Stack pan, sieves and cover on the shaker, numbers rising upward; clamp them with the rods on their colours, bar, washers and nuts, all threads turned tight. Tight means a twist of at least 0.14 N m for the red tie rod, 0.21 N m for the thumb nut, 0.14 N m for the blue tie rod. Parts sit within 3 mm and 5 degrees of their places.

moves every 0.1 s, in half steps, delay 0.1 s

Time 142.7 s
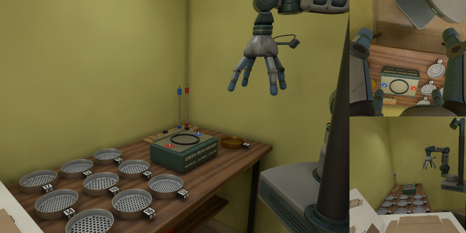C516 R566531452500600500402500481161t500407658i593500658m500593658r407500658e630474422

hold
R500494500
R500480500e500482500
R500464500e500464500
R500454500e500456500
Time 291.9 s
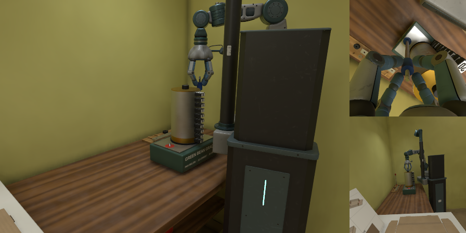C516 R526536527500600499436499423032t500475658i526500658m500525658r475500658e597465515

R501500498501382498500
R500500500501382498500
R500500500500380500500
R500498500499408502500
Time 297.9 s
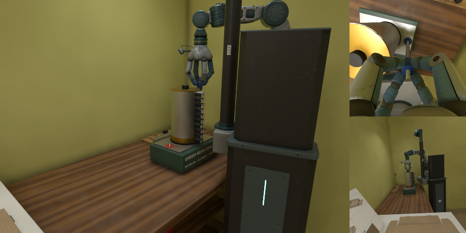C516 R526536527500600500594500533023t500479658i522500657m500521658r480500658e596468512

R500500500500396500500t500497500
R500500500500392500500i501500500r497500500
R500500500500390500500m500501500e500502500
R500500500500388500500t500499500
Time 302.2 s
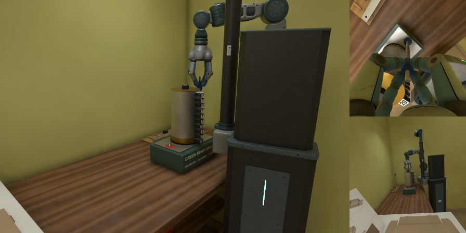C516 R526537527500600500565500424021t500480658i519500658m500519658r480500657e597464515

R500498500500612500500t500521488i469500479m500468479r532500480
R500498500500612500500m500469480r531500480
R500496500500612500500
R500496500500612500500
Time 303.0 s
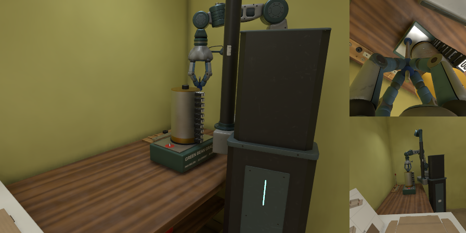C516 R526537527500600500417500444018t500482657i518500657m500518657r481500657e597465514

R500496500499612502500
R502496501499612502500e500506493
R502496501500612500500
R500496500500612500500
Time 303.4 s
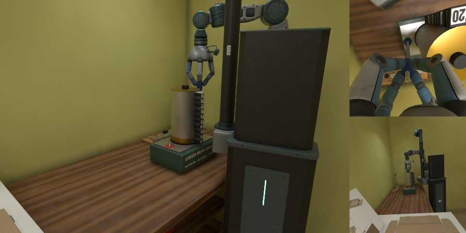C516 R526537527500600500403500524018t500482657i518500657m500518657r481500657e597466514

R500496500500612500500
R503496499500612500500
R502496501499614502500
R502496501499614502500
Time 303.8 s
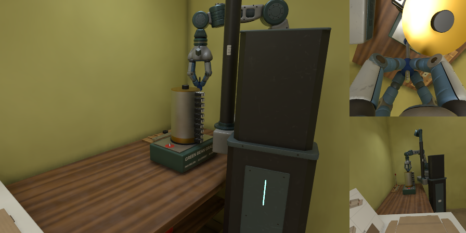C516 R526537527500600500453500588018t500482657i518500657m500518657r481500657e596466513

R503496499500614500500
R502498501500614500500
R503498499500614500500
R503498499500616500500e500508493
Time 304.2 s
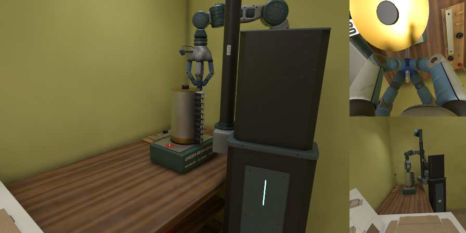C516 R526537527500600500533500595018t500482657i518500657m500519657r481500657e597467513

R503498499498610499500
R501498498500570500500
R503500499500528500500
Rt500519489i470500481m499469479
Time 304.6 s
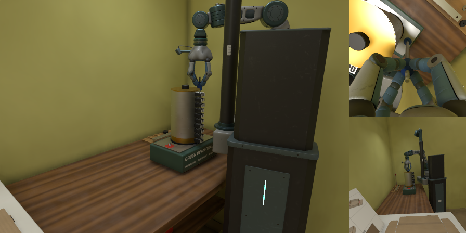C516 R526537527500600500581500559018t500482657i517500657m500518657r480500657e596468512

hold
Rt500515492i477500487m499476486r525500486
Rt500505498i492500496m500491496r509500496
Rt500499500i501500500m500501500r499500500
Rt500497500i503500500m500503500r497500500
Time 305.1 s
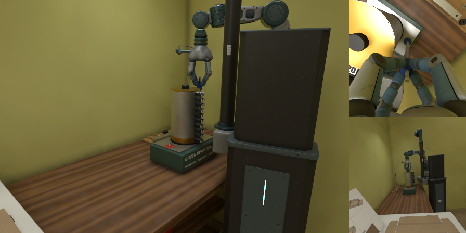C516 R526537527500600500581500558020t500480657i518500657m500519657r479500657e596468512

R501500498t500497500i503500500m500504500r496500500
hold
Ri501500499r499500500
hold
R500500500500498500500
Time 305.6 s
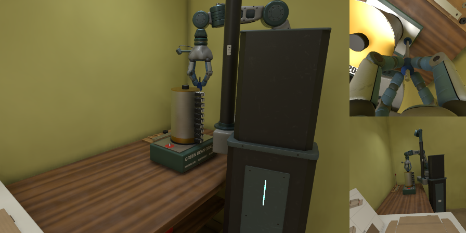C516 R526537527500600500582500557027t500477657i522500657m500523658r476500657e596468512

R500500500500488500500i502500500m500502500
R500500500500474500500t500499500r499500500
R500500500500440500500i502500501
R500500500500408500500t500499500
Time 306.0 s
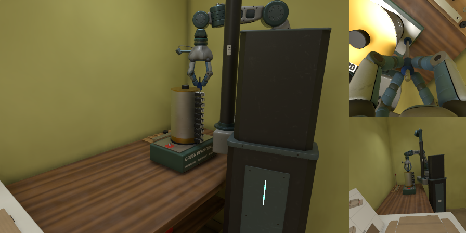C516 R526537527500600500576500565029t500477657i523500657m500524658r476500657e596468512

R500500500500392500500
R500500500500390500500t500499500
R500498500500390500500
R500498500500390500500
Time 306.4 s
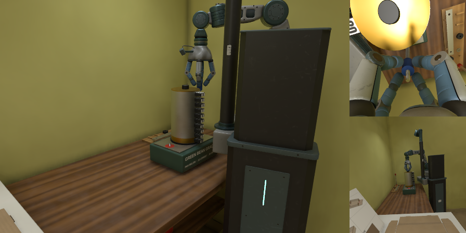C516 R526537527500600500512500599031t500475657i525500658m500525658r475500657e597467513

R500500500500390500500
R500502500500390500500
R500500500500390500500
R501500498500390500500
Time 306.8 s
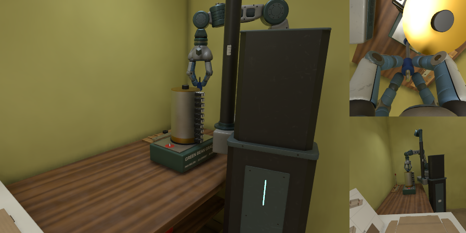C516 R526537527500600500435500576031t500475657i525500658m500525658r475500657e597466514

R501500498500390500500
R500500500500390500500
R500500500501390498500
R500498500503390499500
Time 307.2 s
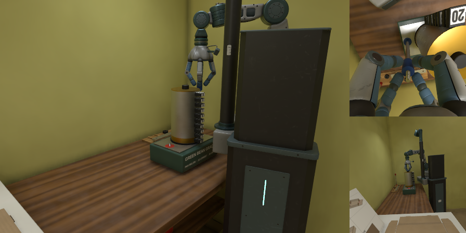C516 R526537527500600499400500504031t500475657i525500658m500525658r475500657e597465514

R500498500500390500500e499504497
R500500500500398500500
R500500500500436500500
R498500499500476500500
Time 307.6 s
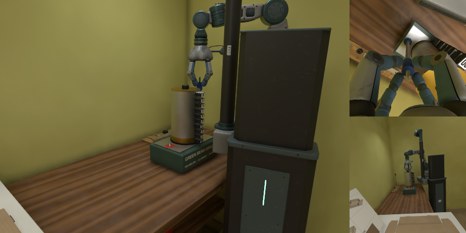C516 R526537527500600500427500431031t500475657i525500658m500525658r475500657e597466514

hold
hold
R500476500t500494500i507500500m500506500r494500500
R500452500
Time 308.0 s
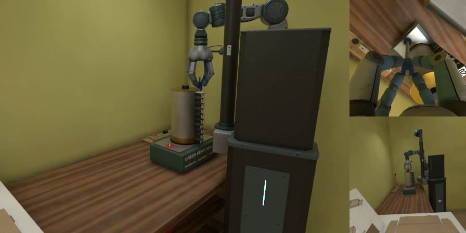C516 R526537527500600500435500424031t500475657i525500658m500525658r475500657e597466514

R502442501
R501444503m500503500r497500500
R500448504500502500500
R500446512e491492513
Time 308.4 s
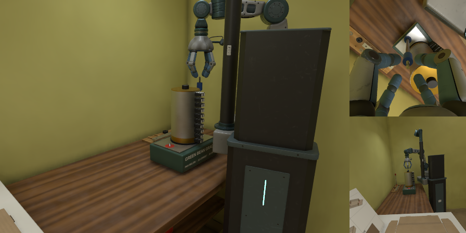C516 R526526527500600500435500424043t500469657i531500658m500531658r469500657e597465515

R498434537500508500500e480492516
R492428564500514500500e468496517
R491448589500520500500e457502522
R491476611501524498500
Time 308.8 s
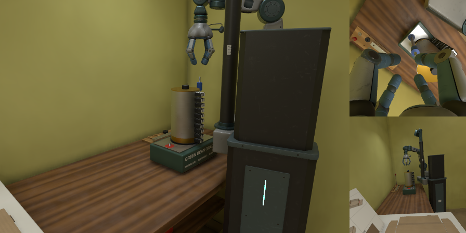C516 R525512534499600500431499428044t500469657i532500658m500532658r468500657e594464517

R488502618501526498500
R492516621501528498500
R493528619502528501500
R490536619502528501500
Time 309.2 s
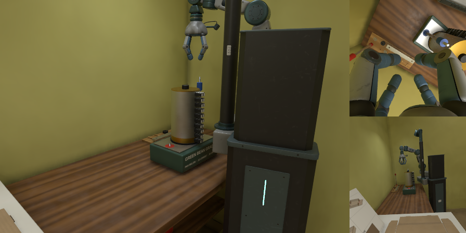C516 R523510558500600499418500442044t500469657i532500658m500532658r468500657e583466525

R491542618503528499500
R491548615503528499500
R490552612503528499500
R490554612502528501500
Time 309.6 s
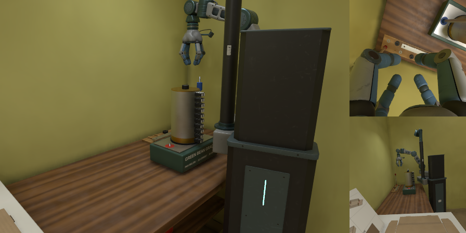C516 R521518583500600499408500460044t500469657i532500658m500532658r468500657e573472538

R491558611502528501500
R493562607502528501500
R494566603503526499500
R493566596503522499500
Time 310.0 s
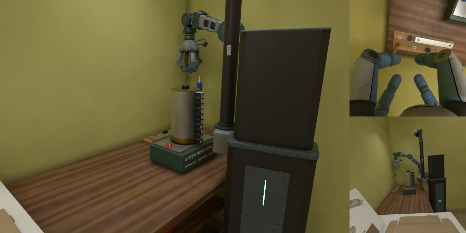C516 R518530606500600499402500479044t500469657i532500658m500532658r468500657e562483552

R494558572503516499500
R497546546502510501500
R500524522
R500508507
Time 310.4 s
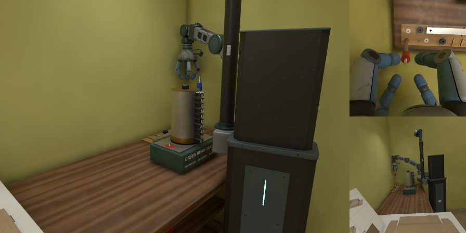C516 R517542621500600499400500492044t500469657i532500658m500532658r468500657e554496563

R499502502
hold
R502504501
R500526500
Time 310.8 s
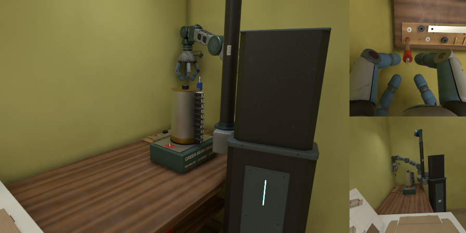C516 R517543622500600500400500492044t500469657i532500658m500532658r468500657e554497563

R499550502
R499556502
R500548500
R500534500
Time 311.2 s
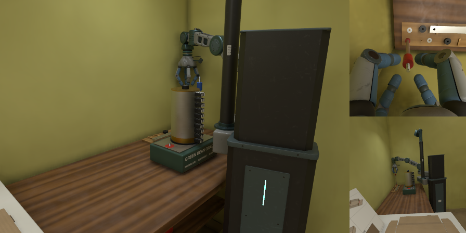C516 R517552623500600500400500492044t500469657i532500658m500532658r468500657e556497563

R500524500
R500512500500500500500
hold
hold
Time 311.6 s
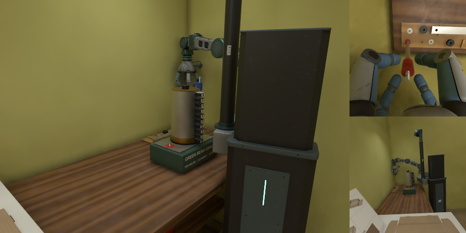C516 R517557622500600500400500492044t500469657i532500658m500532658r468500657e558500564

R500500500
hold
hold
Re497480493
Re495470490
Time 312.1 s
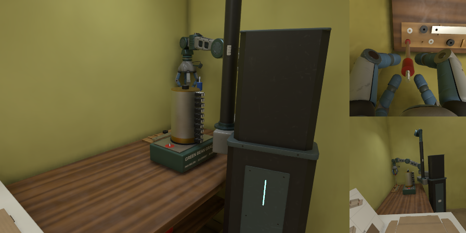C516 R517557623500600500400500492044t500469657i532500658m500532658r468500657e558500564

Re489470491
Re488476490
hold
hold
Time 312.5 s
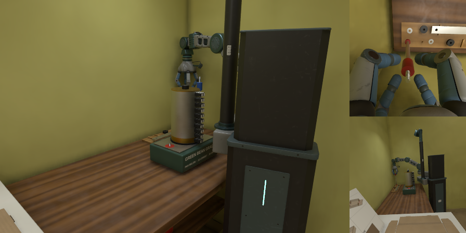C516 R517557622500600500400500492044t500469657i532500658m500532658r468500657e556494562

hold
hold
hold
Rt500504500i495500500m500494500r505500500
hold
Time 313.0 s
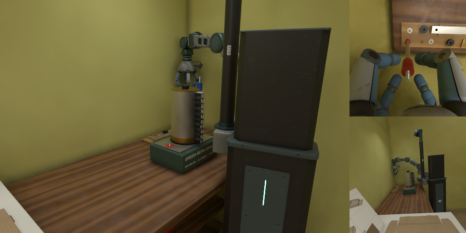C516 R517557622500600500400500492044t500469657i531500658m500532658r468500657e556494562

Rt500504500i495500500m500494500r505500500
Rt500504500i495500500m500494500r505500500
Rt500504500i495500500m500494500r505500500
Rt500504500i495500500m500494500r505500500
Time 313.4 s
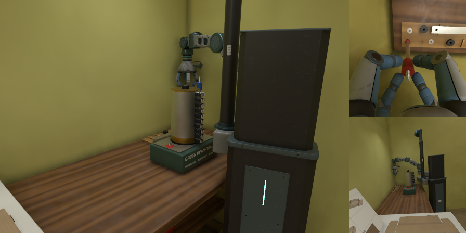C516 R517557622500600500400500492031t500475657i525500658m500524658r475500658e556494562

Rt500504500i495500500m500494500r505500500
Rt500504500i495500500m500494500r505500500
Rt500505500i494500500m500494500r505500500
Rt500502499i496500498m500496498r503500499
Rt500510495i484500492m500483491r515500492
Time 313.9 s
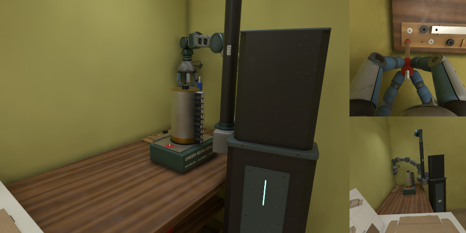C516 R517557622500600500400500492021t500479658i520500659m500519659r480500658e556494562

Rt500517490i473500483m500472482r526500484
R500490500t500521488i468500479m500467478r531500480
R500468500
R499452497
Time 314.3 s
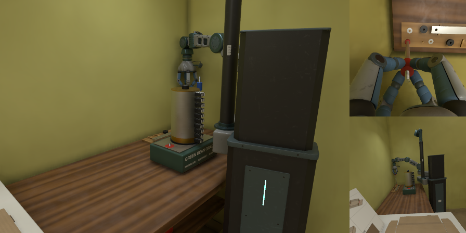C516 R517556622500600500400500492018t500480657i519500657m500517658r482500657e556494562

R496450488
R485460471500494500500t500519489
R470474443500482500500e514478478
R458480416500466500500e524476473
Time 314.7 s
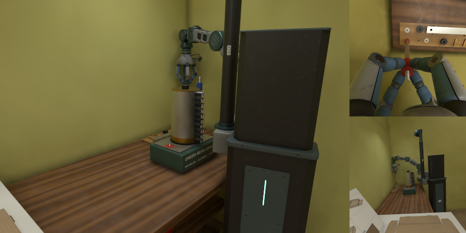C516 R514547618500600500401500489018t500480656i519500657m500517658r482500657e555491560

R455480400500452500500
R449484391500438500500
R447484386498426499500
R451482388497420501500
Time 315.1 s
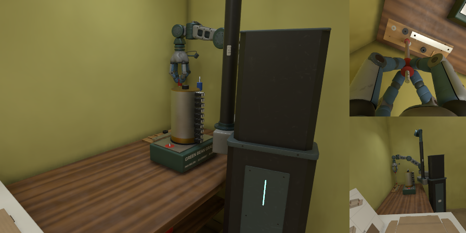C516 R504542597500600501412501452018t500480656i519500657m500517658r482500657e559489553

R452482389497418501500
R452482386497418501500
R455482385498418499500
R455482385498416499500
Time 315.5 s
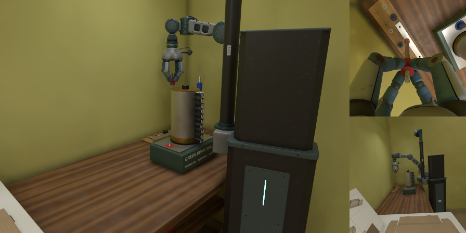C516 R494538573500600501455501411018t500480656i519500657m500517658r482500657e556483544

R457482385498416499500
R460482384497418501500
R463482384497420501500
R466482386500420500500
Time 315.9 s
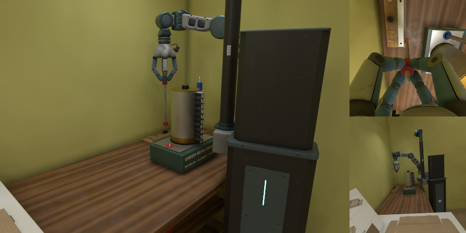C516 R485534549500600500515500401018t500480656i519500657m500517658r482500657e551479534

R470482384500418500500
R476484382498418499500
R481484381498420499500
R490484382500420500500
